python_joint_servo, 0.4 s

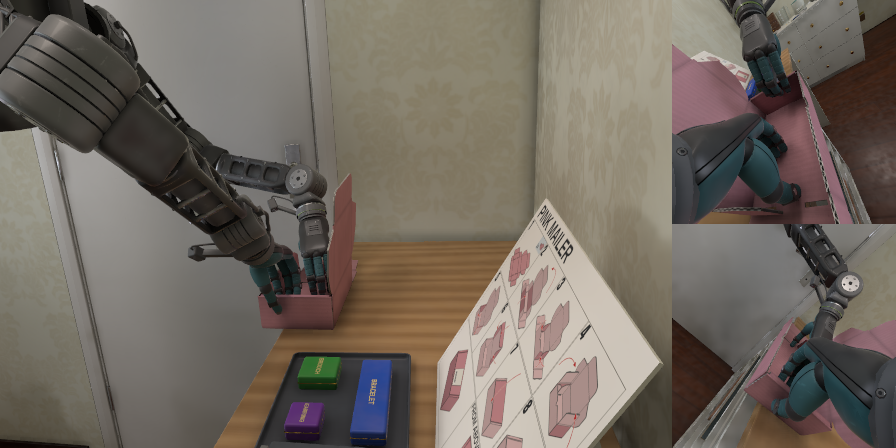R joints 73 41 -123 105 32 -12 21, 413 -63 874, 18 6 -98, 17 98 9, 24, tips 15 27 124, 21 66 125, 4 66 125, -13 67 122. L joints 20 25 -41 83 63 -61 -61, 471 89 837, 4 0 -100, -11 99 0, 51, tips 16 -15 124, 21 -81 125, 4 -80 125, -12 -80 122. Torso joints 658. Base. Camera 535 -976 1283, -1 96 -28, 100 -1 -7
right.servo_j([1.278, 0.714, -2.139, 1.827, 0.563, -0.211, 0.361])
right.gripper.move(0.024)
right.move_thumb(0.015, 0.027, 0.124)
right.move_index(0.021, 0.066, 0.125)
right.move_middle(0.004, 0.066, 0.125)
right.move_ring(-0.013, 0.067, 0.122)
left.servo_j([0.347, 0.437, -0.714, 1.451, 1.095, -1.059, -1.070])
left.gripper.move(0.051)
left.move_thumb(0.016, -0.015, 0.124)
left.move_index(0.021, -0.081, 0.125)
left.move_middle(0.004, -0.080, 0.125)
left.move_ring(-0.012, -0.080, 0.122)
torso.move(0.658)
base.move(0.000, 0.000, 0.000)

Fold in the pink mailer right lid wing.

right.servo_j([1.305, 0.827, -2.034, 1.966, 0.639, -0.368, 0.511])
right.gripper.move(0.027)
right.move_thumb(0.015, 0.026, 0.124)
right.move_index(0.021, 0.068, 0.125)
right.move_middle(0.004, 0.068, 0.125)
right.move_ring(-0.013, 0.068, 0.122)
left.servo_j([0.337, 0.429, -0.716, 1.419, 1.110, -1.037, -1.116])
left.gripper.move(0.046)
left.move_thumb(0.006, -0.020, 0.123)
left.move_index(0.022, -0.083, 0.126)
left.move_middle(0.004, -0.079, 0.125)
torso.move(0.657)
